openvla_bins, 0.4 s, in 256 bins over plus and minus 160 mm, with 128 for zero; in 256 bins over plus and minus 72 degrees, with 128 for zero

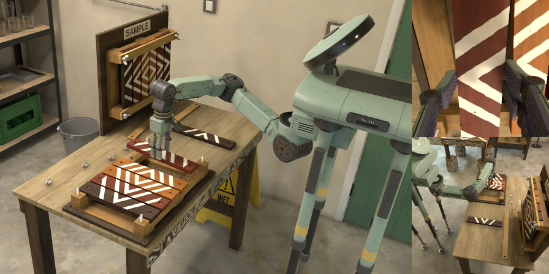R -166 51 1684, -7 87 49, -53 39 -75, 54. Base. Camera 1006, 7 -87 -49

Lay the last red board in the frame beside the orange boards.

122 148 129 129 122 125 86 128 128 128
